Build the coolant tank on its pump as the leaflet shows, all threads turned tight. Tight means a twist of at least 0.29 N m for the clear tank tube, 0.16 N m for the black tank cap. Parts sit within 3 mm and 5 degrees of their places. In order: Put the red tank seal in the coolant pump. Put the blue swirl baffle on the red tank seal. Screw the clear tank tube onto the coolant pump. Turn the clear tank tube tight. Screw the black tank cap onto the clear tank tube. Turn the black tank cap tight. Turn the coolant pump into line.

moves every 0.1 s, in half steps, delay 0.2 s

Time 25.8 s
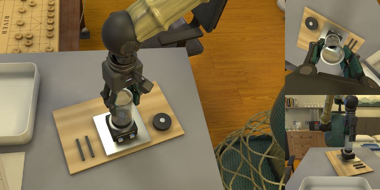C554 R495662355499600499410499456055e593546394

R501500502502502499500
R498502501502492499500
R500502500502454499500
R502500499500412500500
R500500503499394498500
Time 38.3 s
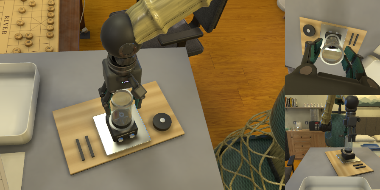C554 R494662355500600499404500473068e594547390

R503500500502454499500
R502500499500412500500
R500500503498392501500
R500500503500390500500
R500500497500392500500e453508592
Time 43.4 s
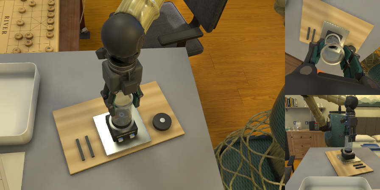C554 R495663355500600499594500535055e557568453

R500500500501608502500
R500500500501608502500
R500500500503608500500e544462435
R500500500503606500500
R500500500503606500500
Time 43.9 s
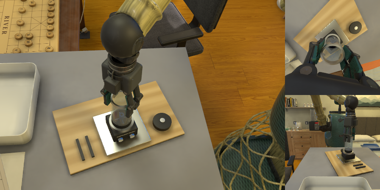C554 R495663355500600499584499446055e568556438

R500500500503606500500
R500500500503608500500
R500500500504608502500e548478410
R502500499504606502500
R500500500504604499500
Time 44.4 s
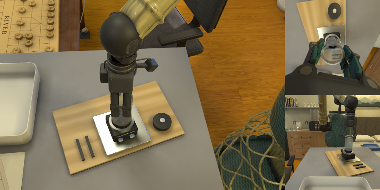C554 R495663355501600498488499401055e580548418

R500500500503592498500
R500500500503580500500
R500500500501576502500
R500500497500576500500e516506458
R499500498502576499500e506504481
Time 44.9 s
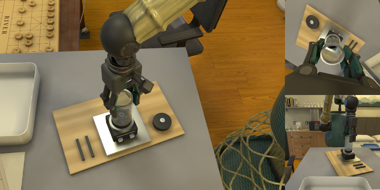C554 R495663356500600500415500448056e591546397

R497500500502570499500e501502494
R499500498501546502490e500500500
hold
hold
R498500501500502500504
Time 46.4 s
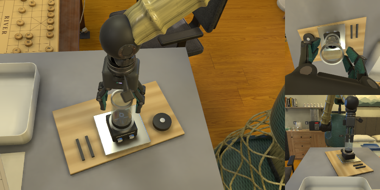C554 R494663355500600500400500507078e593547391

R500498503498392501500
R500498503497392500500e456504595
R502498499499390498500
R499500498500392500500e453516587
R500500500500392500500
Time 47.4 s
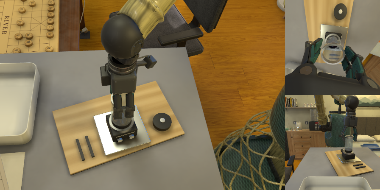C554 R495663355500600500526500404067e572553431

R502500499500392500500
R500502500500400500500e459544553
R500500500500438500500
hold
R502500499500498500500
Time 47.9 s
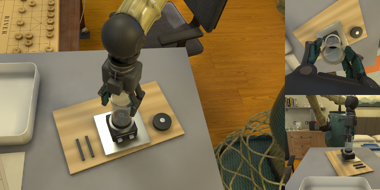C554 R495663355500600500594500467067e560564448

R502500499500500500482
hold
hold
R497500500
R497500500500510500500
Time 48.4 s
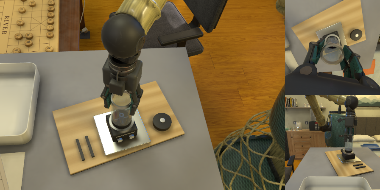C554 R495663355500600500596500471056e559565450

R497502500500548500492
R497502500500588500500
R497502500501608502500e543456443
R498502501501616502500
R501502502501616502500e548456430
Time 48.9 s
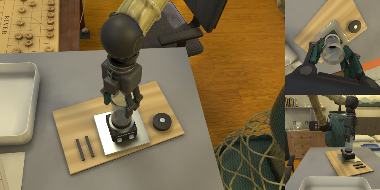C554 R495663355501600499582499442056e563561445

R498500501503614500500
R500500500503618500500
R498500501503614500500e550470413
R501500502502612499500
R501500502502614499504
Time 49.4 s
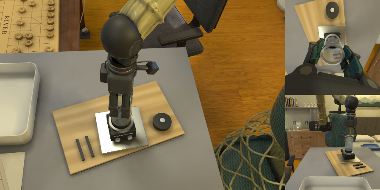C554 R495663355500600500480500402056e575551427

R501498502503616500490e548486407
R502498499503614500500
R500500500503614500500
R500500500503606500500
R500498500500566500500
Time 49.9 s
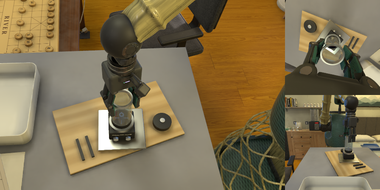C554 R495663355500600500409500458056e587546404

R498500501500528500500
hold
R500500500
R500500500500500500523
hold
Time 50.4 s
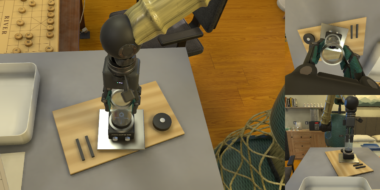C554 R495663355500600500400500507055e593547391

hold
hold
hold
hold
R500498500500454500489e482496543
R500498500500408500500
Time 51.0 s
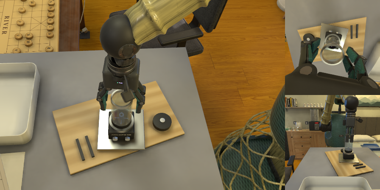C554 R495663355500600500400500507079e593547391

R500498503500392500500
R500498500500392500500e456504592
R500498497500392500500
R498500501499392498500
R500502500499392498500
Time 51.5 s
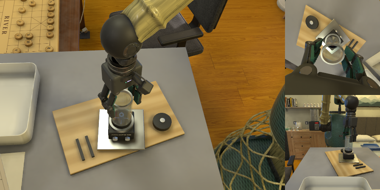C554 R495663355500600500417500445068e585547409

R500500497498392501500e453526585
R502500499500390500500
R500500503500392500500
R500500500499392498500e452540570
R502500499499392498500
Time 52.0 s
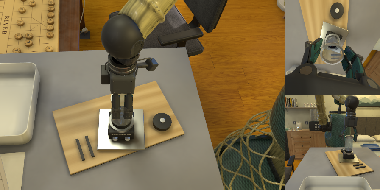C554 R495663355500600500516500401068e572553432

R500500500500392500500e454546562
R500500500500400500500
R500500500500436500500
hold
hold
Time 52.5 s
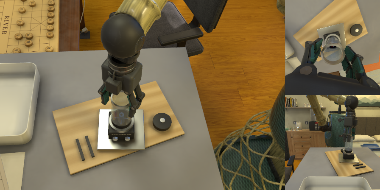C554 R495663355500600500592500461068e560564449

R500500497500502500482
hold
hold
hold
R498500501500508500500
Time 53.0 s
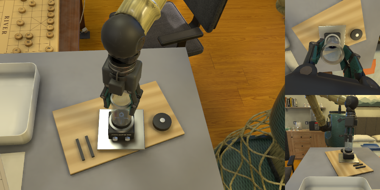C554 R495663355500600500596500470056e559565450

R500502500500546500492
R499502498500588500500e531466457
R499502498500610500500
R500502500501612502500
R498502501501616502500e549456429
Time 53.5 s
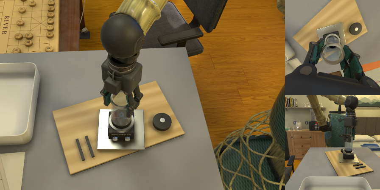C554 R495663355501600500581499441056e562561445

R498500501501614502500
R500500500501616502500e549464422
R500498500501614502500
R498498501500618500500
R500498500502614499500
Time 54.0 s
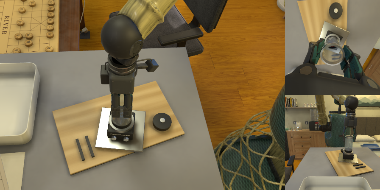C554 R495663355500600500493500400056e575551427

R500498500503614500500e547486408
R503498498501612502500
R502498499500614500500
R502498499500604500504
R500498497500566500490
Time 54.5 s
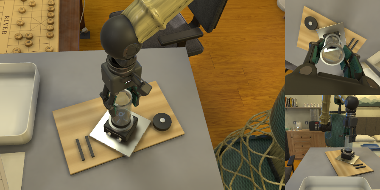C554 R495663356500600500409500458056e587546404

R499498498501524502500
hold
R500500503
hold
R500500503500502500504
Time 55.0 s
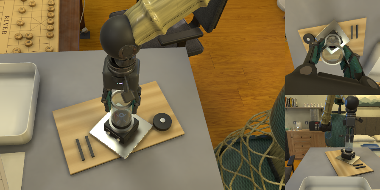C554 R495663355500600500400500507055e593547392

hold
hold
R500500503501500502523
hold
hold
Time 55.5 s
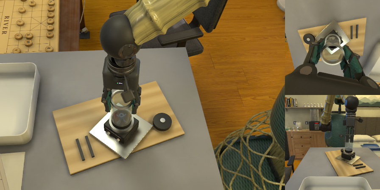C554 R495663355500600500400500507055e593547392

hold
hold
hold
R500498500500454500489e481496544
R500498500500408500500
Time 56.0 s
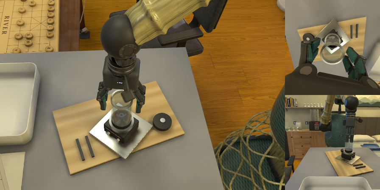C554 R494663355500600500400500507078e593547391

R500498503499394498500
R500498500499392498500e455506593
R500498497500390500500
R500500500500390500500
R500502500499392498500e451522586
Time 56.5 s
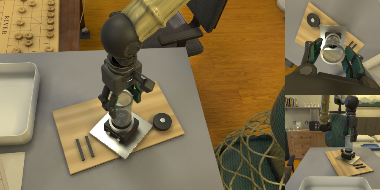C554 R495663355500600500423500437067e585547410

R500500497499392498500
R500500500500392500500e452532580
R500500500500392500500
R500500500500392500500
R500500500499392498500e454544566
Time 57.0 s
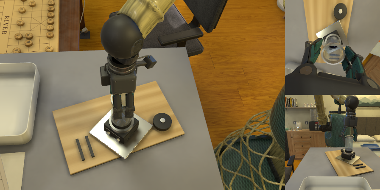C554 R495663355500600500526500404067e572553432

R502500499499392498500
R500502500500400500500e459546553
R500500500500438500500
hold
R503498498500498500500
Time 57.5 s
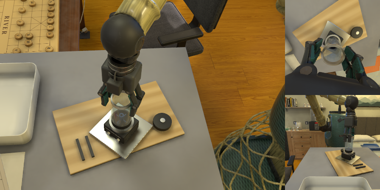C554 R495663355500600500594500467067e560565449

R502500499500500500482
hold
R500500500
hold
R497500500500510500500
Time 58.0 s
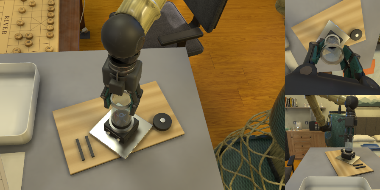C554 R495663355500600500596500471056e559566450

R497502500500548500492
R497502500500588500500
R498502501501608502500e540454443
R500502503503614500500
R501502502501616502500
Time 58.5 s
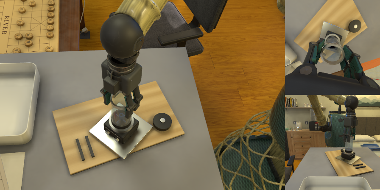C554 R495663355501600499576499434057e562562446

R499500498501614502500e550460426
R499500498501614502500
R500500500500614500500e547472423
R500498500500616500500
R500498500501612502504
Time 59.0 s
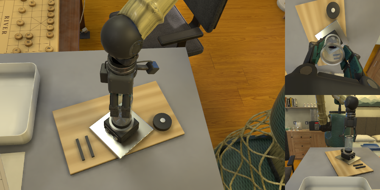C554 R495663355500600500492500400056e575551427

R498498501503614500492e548484407
R500498500502612499500
R499498498500614500500
R500498500503606500500
R500498500501568502500e526504444
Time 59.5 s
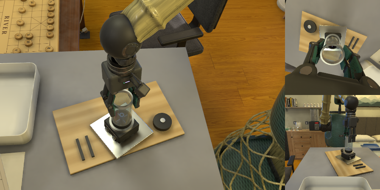C554 R495663355500600499406500467056e587546405

hold
R498500501500506500500
hold
R500500500
R500500500500502500523
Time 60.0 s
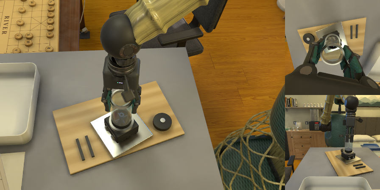C554 R495663355500600500400500507056e593547393

hold
hold
hold
hold
hold
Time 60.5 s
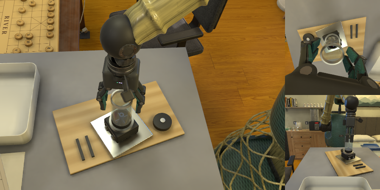C554 R494663355500600500400500508079e593547393

R500498500500454500489
R500498500500408500500
R500498503500394500500e458498591
R500500500500400500500
R499498498499438498500
R500498500499480498500
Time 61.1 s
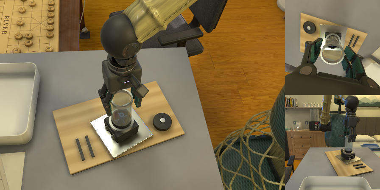C554 R495663355500600500411500455068e587546405

R502500499500498500500
R502500499500500500482
hold
hold
hold
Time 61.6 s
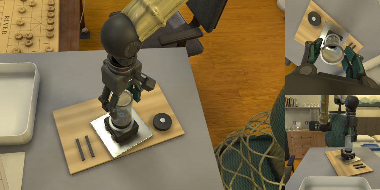C554 R495663355500600500427500432066e583547412

R500502500500506500500
R500502500500532500493
R500504500501560502500
R500502500501574502500
R500502500503576500500e530500436
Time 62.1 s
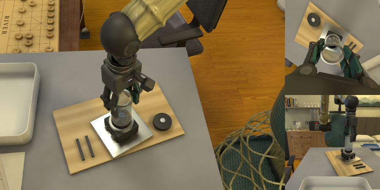C554 R495663355500600500424500435056e584547410

R500502500502576499500
R500502500500570500500
R500500503502548499500
R500500500503520500504
R500500500501506502500
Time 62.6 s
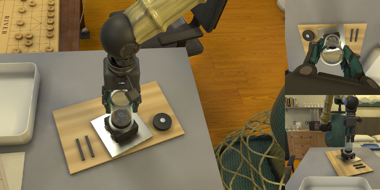C554 R495663355500600499400500499056e592546395

hold
hold
hold
R500500500500502500523
hold
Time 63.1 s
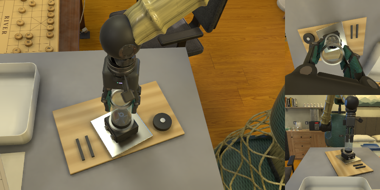C554 R495663355500600500400500507055e593547392

hold
hold
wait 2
R500500500500500500471
hold
hold
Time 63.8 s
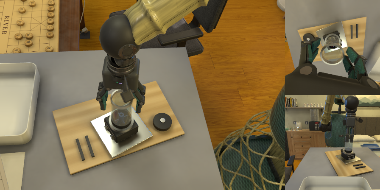C554 R494663355500600500400500507079e593547392

hold
hold
R500500500498500501493
R500498500
R500492500501500502504
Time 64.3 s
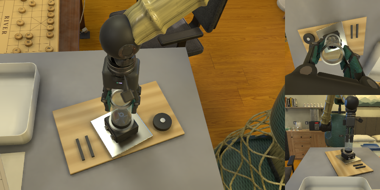C554 R495663355501600500400500507055e593547392

R500488500
R500484500
R500482500
hold
hold
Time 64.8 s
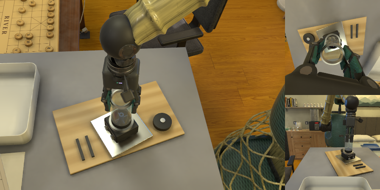C554 R494663355500600501400500507056e593547392

hold
R500492500
R502496499500500500523
R500498500
R501500502
hold
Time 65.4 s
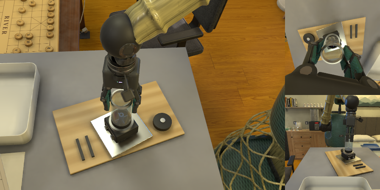C554 R494662355500600500400500507067e593547392

hold
hold
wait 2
R500464500500498500500
R506432501500492500500e523482525
R532434506498464501500
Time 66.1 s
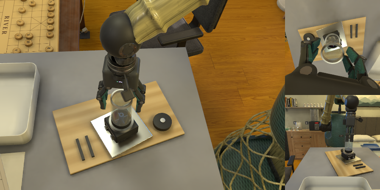C554 R494662355500600500400500507079e593547392

R558462512500432500500
R582482517499412498500
R595494517499404498500e530470612
R593508518500400500500e517480614
R582520517502400499500e500492604
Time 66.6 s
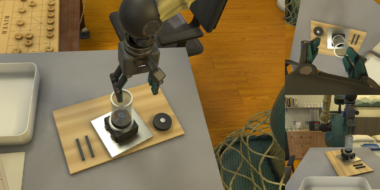C554 R503650357499600500404500472079e602539408

R563540511500402497500e473506595
R546560508500402497500e449520582
R526580505499402498500e426534568
R511594502499402498500e408546553
R504602499502402499500e399556542
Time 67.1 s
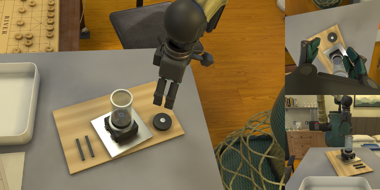C554 R526658362499600500476500403079e599538435

R502600499500406500500
R499586498499420498500
R500566500500438500500
R502536499498464501500
R502510499
